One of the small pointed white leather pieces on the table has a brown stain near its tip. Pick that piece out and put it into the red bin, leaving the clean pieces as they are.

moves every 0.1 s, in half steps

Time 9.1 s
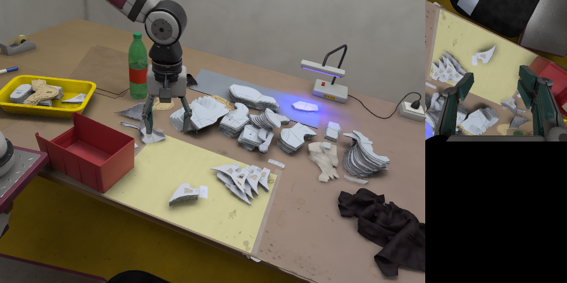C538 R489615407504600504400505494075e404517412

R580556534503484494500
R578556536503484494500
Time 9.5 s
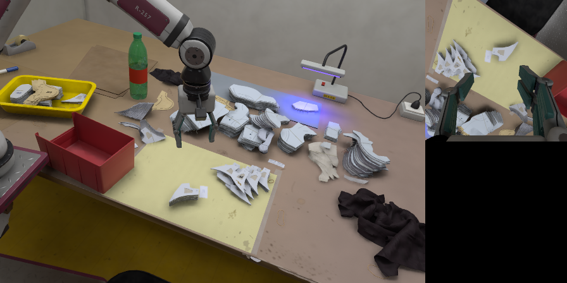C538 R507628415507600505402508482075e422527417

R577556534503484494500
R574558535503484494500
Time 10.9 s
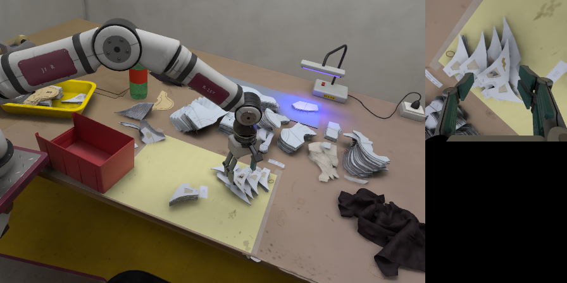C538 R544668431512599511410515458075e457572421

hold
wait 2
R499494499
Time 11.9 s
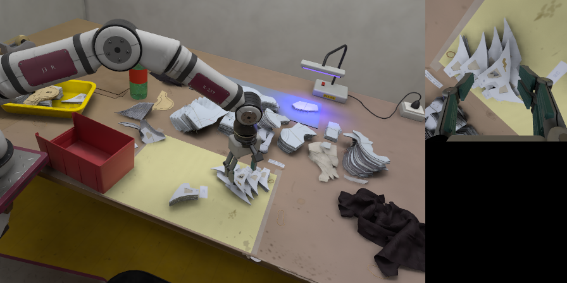C538 R545668432512599510410515458075e457572421

R505524512497498500500
R503518506497498500500
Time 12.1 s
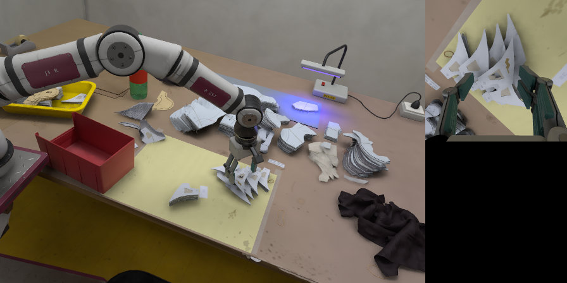C538 R546671433511599509411514457075e458576422

R500512503
R500508500500500500486
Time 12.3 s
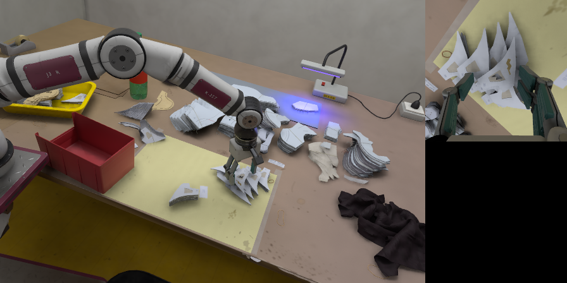C538 R546673434511599509411514457075e459578423

R499502499
hold
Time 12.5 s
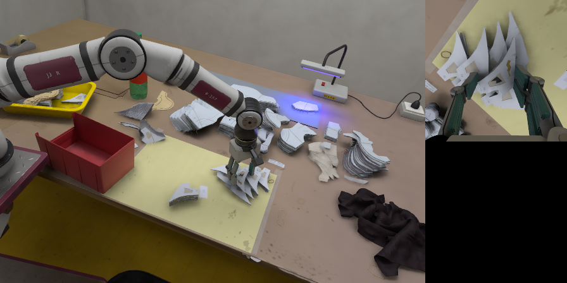C538 R546674434511599509411514457061e459578423

R499496499
hold
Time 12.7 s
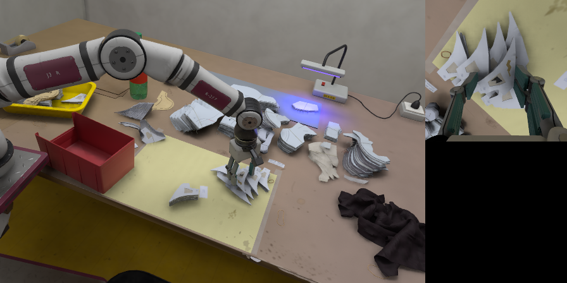C538 R546674434511599509411514457061e459578423

hold
hold
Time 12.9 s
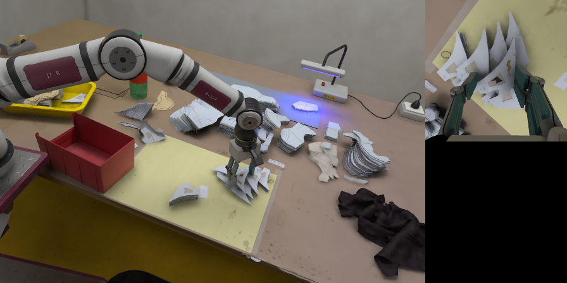C538 R546674434511599509411514457061e459578423

R497486497
R496474496
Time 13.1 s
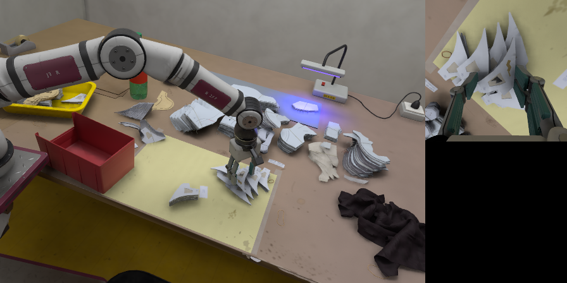C538 R546672433511599509411514457061e459578423

R494460495
R494452495
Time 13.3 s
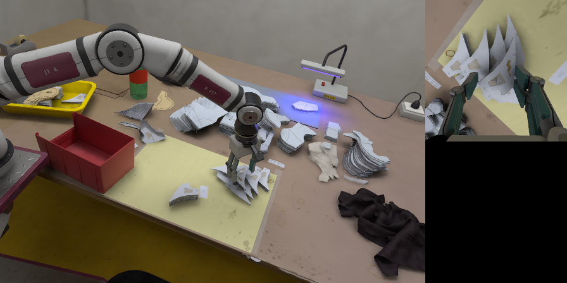C538 R545668433511599509411514457061e458575422

R494450495
R494456495
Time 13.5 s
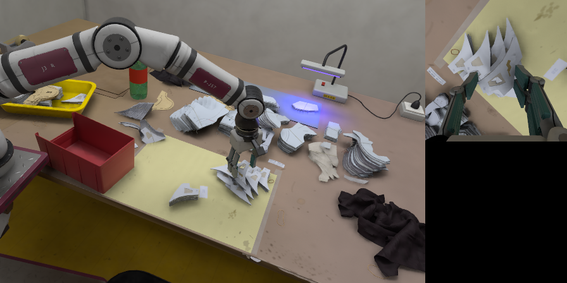C538 R545663433511599509411514457061e457571422

R494474497
hold
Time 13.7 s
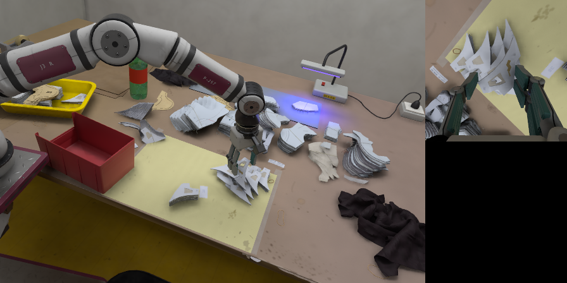C538 R545661432511599509411514457061e456570422

R499496499
hold
hold
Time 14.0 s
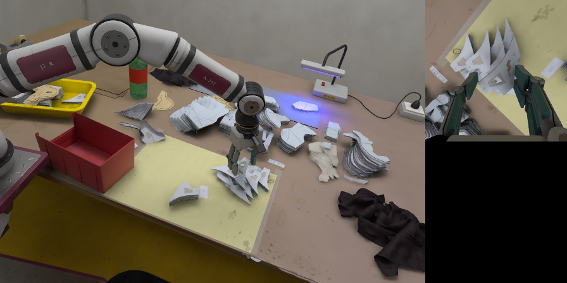C538 R545661432511599509411514457061e456570422

R494494500
R477486501499496501500e486478509
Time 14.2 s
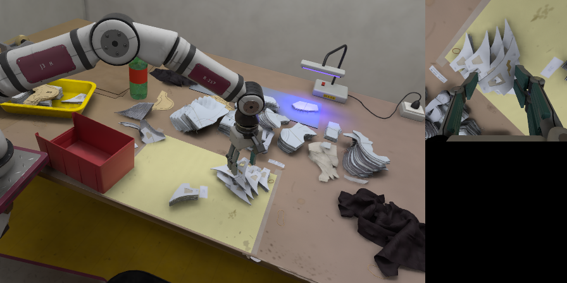C538 R544661433511599509411514457061e456569422

R456476501497492503500e475456513
R431466499499488504500e462432509
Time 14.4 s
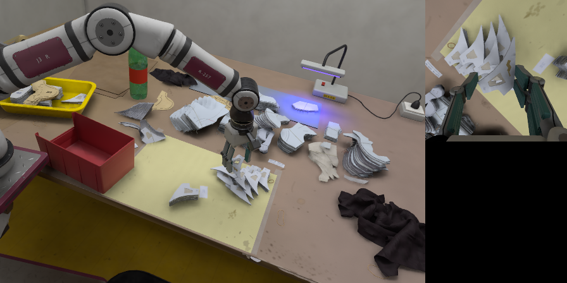C538 R538658433509599508412512453061e453565423

R411460497497486506500e451418504
R401458497496484507500
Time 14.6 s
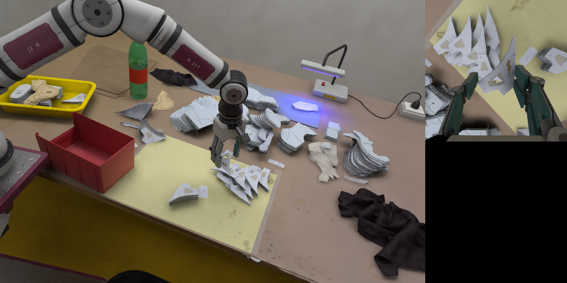C538 R528654433507599508415510449061e448555424

R398462499496482507500
R392466500496480507500
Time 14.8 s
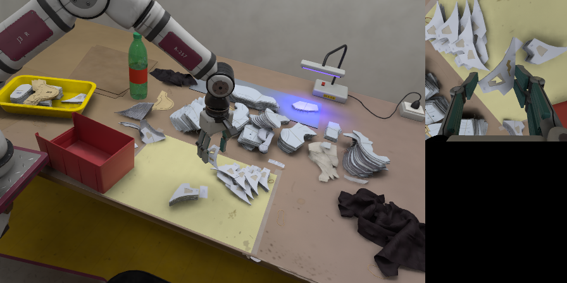C538 R517651433504600507418508443061e441546423

R390470500496480507500
R390472500495482509500
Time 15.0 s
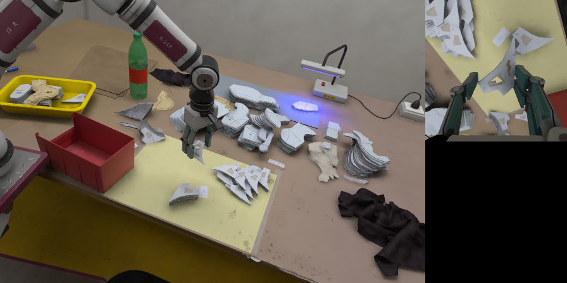C538 R505648433501600506423505437061e434539423

R388476499495482509500
R391482498496482507500
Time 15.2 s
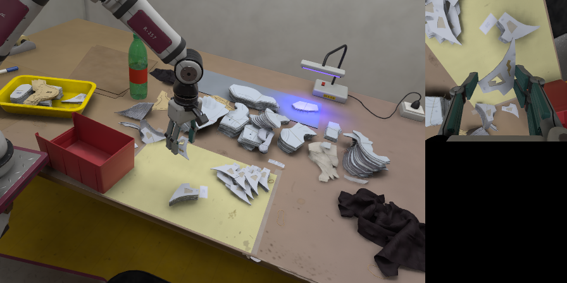C538 R496646434499600504426502433061e427532422

R390484500495482509500
R390484500495482509500
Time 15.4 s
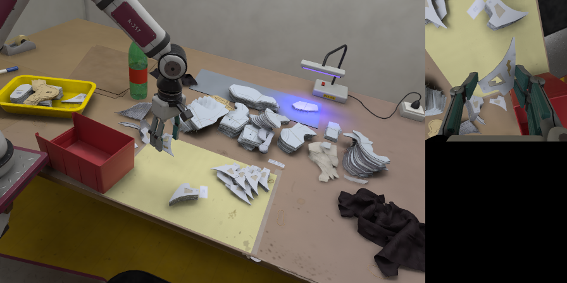C538 R481645434496600502432499427061e420527422

R390486500495482509500
R391486498498482509500
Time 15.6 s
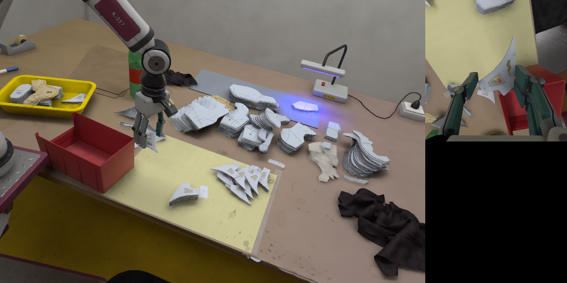C538 R469644434493600500437496422061e413523421

R391486498498480509500
R389486497495482509500
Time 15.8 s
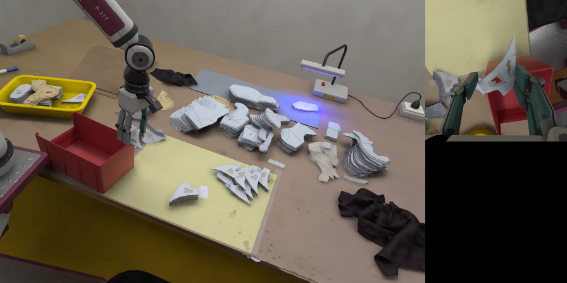C538 R457643434491600499443494418061e407519419

R390488500495482509500
R397496501496484507500
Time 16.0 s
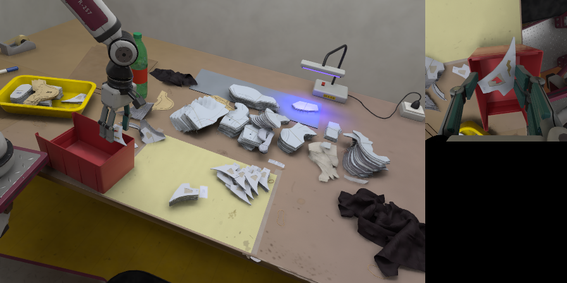C538 R445642435488599496449491415061e399516417

R408504500497486506500
R429512501499490504500
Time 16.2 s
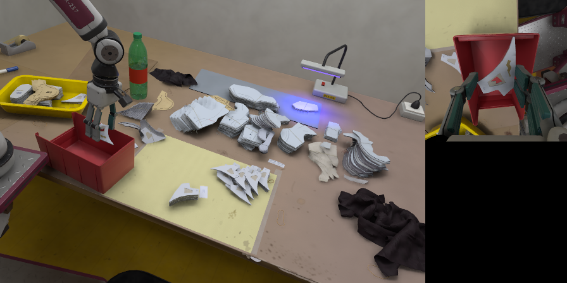C538 R436643435487599495453489412061e394515416

R449514500
R475508501
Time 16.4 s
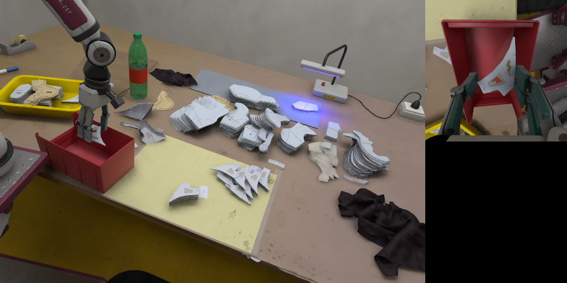C538 R431645435486599495454489412061e393514416

hold
hold
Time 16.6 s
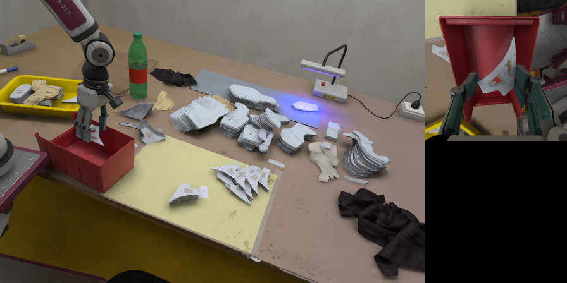C538 R431645436486599495454489412061e393514416

hold
R499498499
R496502499
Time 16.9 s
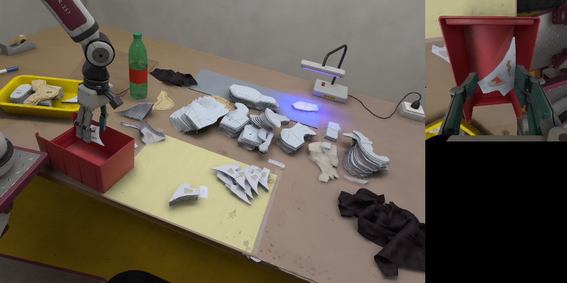C538 R431645436486599495454489412061e393514416

R486516501
R475538501
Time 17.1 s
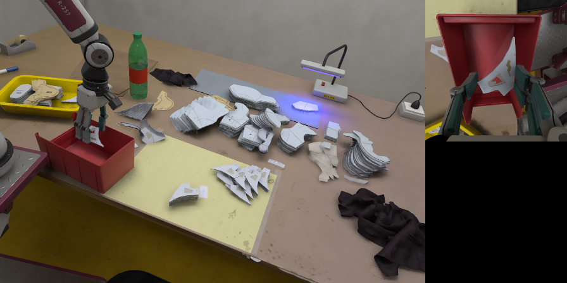C538 R430646436486599495454489412061e394514417

R473566503
R479586505e567538560
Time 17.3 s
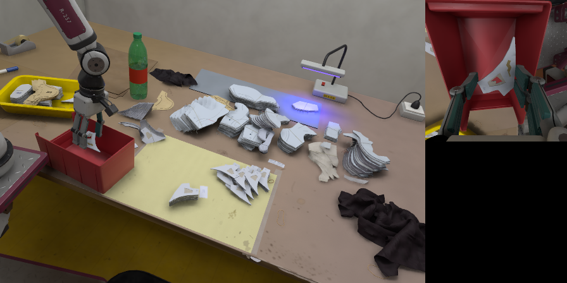C538 R427654436486599495454489412061e399517421

R485588505e574546561
R486580504
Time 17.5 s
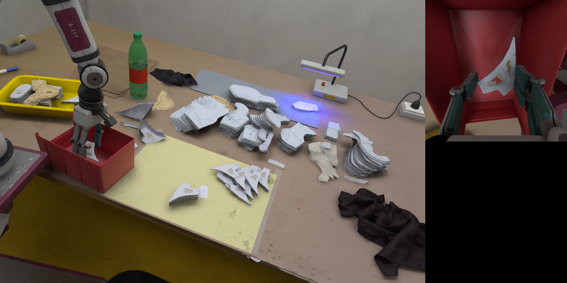C538 R425665437486599494454488412061e407522428

R492562503500500500500
R494548500
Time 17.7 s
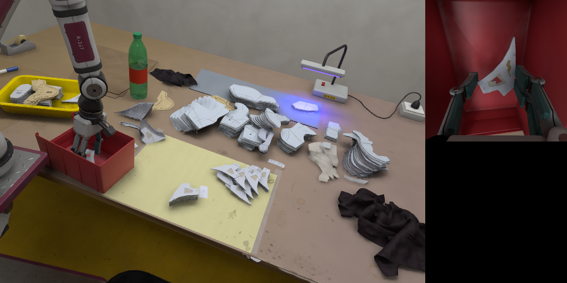C538 R424672438486599494454488412061e414527432

R499532499
R499518499
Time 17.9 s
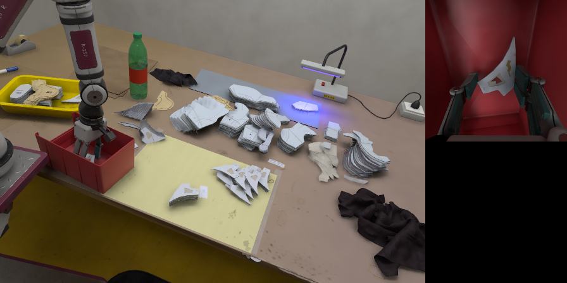C538 R424677438486599494454488412061e418530434

R500506500
hold
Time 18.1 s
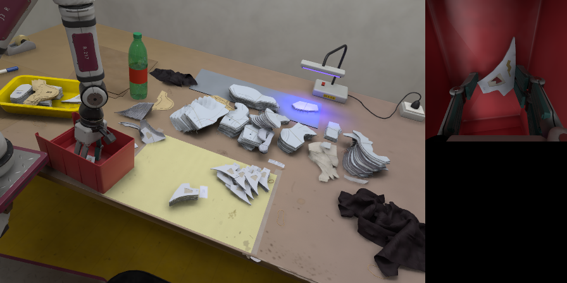C538 R424678438486599494454488412061e419531435

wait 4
R499498499
hold
hold
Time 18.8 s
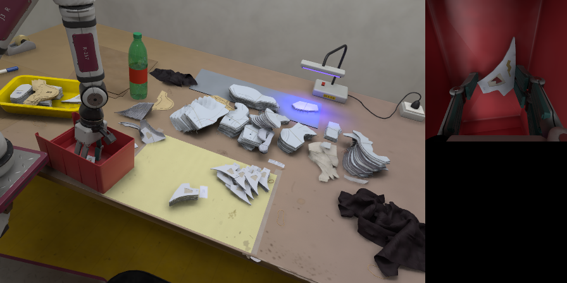C538 R424678438486599494454488412061e419531435

hold
R501498499500500500514
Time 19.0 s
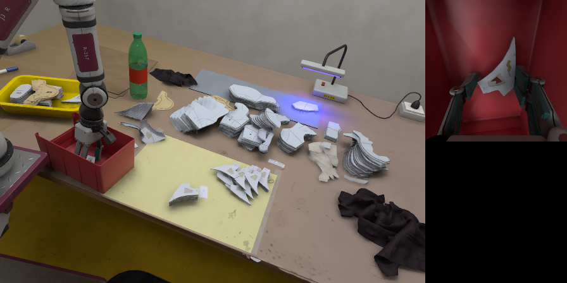C538 R424678438486599494454488412061e419531435

hold
hold
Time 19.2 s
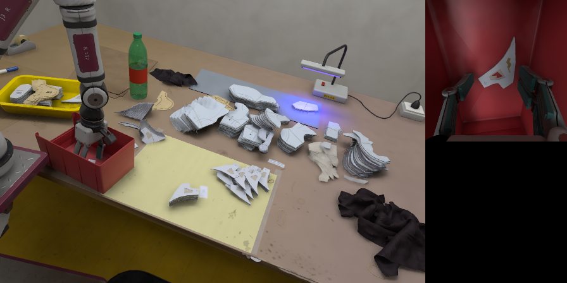C538 R424678438486599494454488412075e420531435

hold
R499488499
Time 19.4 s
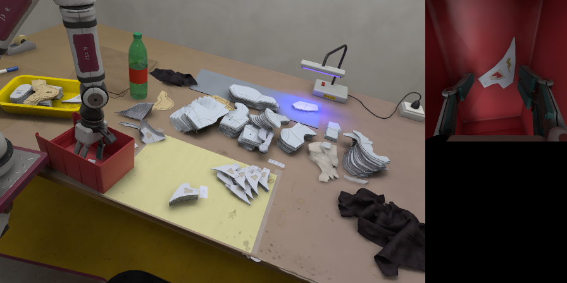C538 R424678438486599494454488412075e420531435

R499472499
R499450499
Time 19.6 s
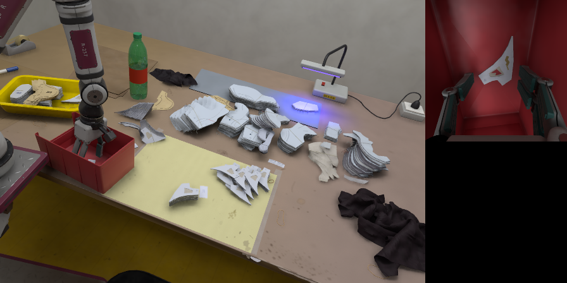C538 R424674438486599494454488412075e417529434

R499430499
R499412499
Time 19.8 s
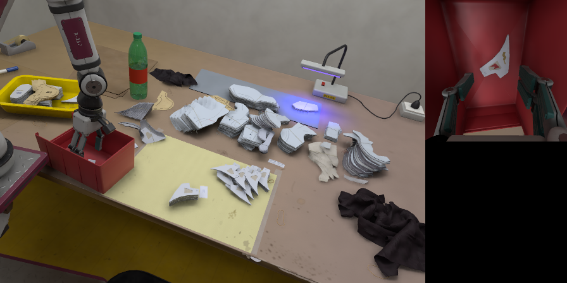C538 R424666438486599494454488412075e410524430

R500400500
R500404500
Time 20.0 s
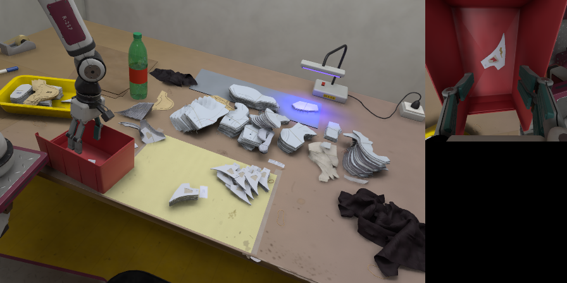C538 R424655438486599495454489412075e400518424

R500416497
R500432497
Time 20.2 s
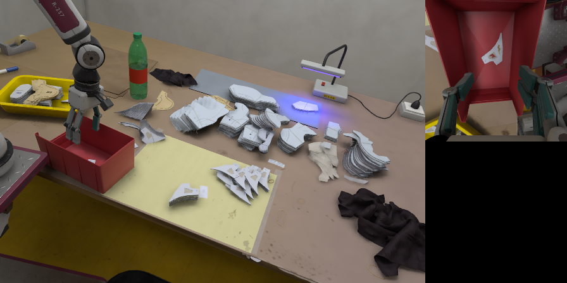C538 R424647438486599495454489412075e392514418

R501450499
R500472500
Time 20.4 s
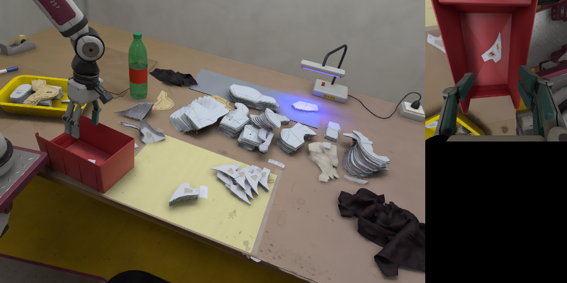C538 R424642438486599494454489412075e387512415

R500486500
hold
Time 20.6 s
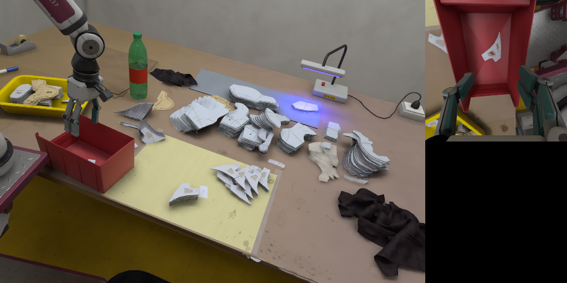C538 R424642438486599494454488412075e386512414

hold
hold
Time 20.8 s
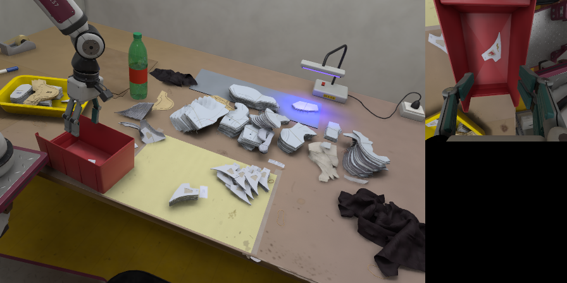C538 R424642438486599494454488412075e386512414

hold
hold
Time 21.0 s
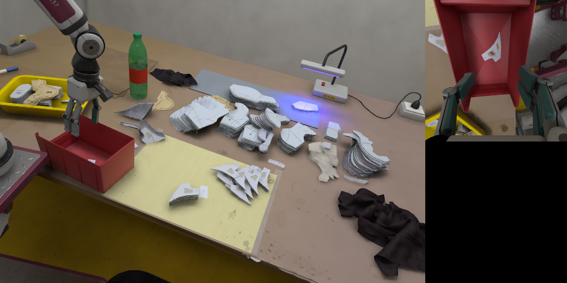C538 R424642438486599494454488412075e386512414

hold
hold
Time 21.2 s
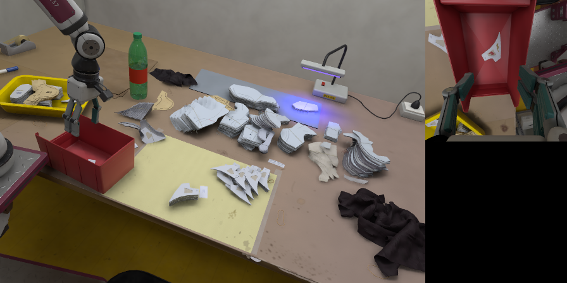C538 R424642438486599494454488412075e386512414

hold
hold
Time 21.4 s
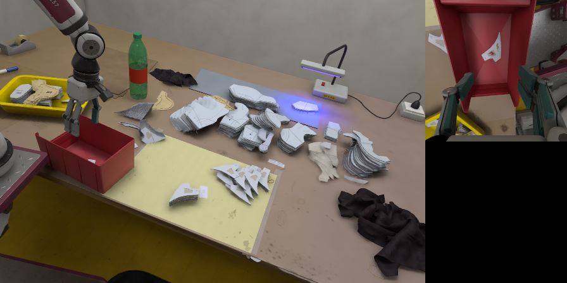C538 R424642438486599494454488412075e386512414

done
